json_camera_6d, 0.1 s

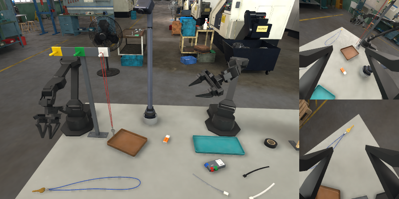R -471 168 831, 1 100 -8, -84 5 55, 66. L 209 -44 842, -91 42 0, -34 -73 60, 66. Camera 747, -1 -86 -50
{"right": {"position": [-0.471, 0.168, 0.831], "rotation": [-0.549, -0.064, -0.833, -0.835, 0.053, 0.547], "gripper": 0.066}, "left": {"position": [0.209, -0.044, 0.842], "rotation": [-0.256, -0.541, -0.801, -0.335, -0.728, 0.598], "gripper": 0.066}}

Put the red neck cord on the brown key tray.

{"right": {"position": [-0.471, 0.168, 0.831], "rotation": [-0.549, -0.064, -0.833, -0.835, 0.053, 0.547], "gripper": 0.066}, "left": {"position": [0.162, -0.049, 0.838], "rotation": [-0.248, -0.594, -0.765, -0.249, -0.724, 0.643], "gripper": 0.066}}
